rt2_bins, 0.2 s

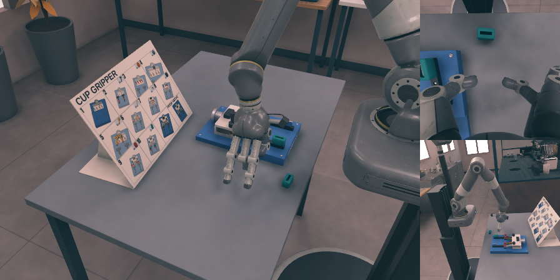R 390 40 55, -21 6 -98, 10 99 4, 48, tips 0 -37 158, 30 122 159, 0 35 160, -30 124 157. Base. Camera 183 821 750, 33 -72 -61, -91 -42 0

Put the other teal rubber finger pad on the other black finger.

0 128 128 128 128 128 128 174 128 128 128 128 128 128 128 128 128 128 128 128 118 128 128
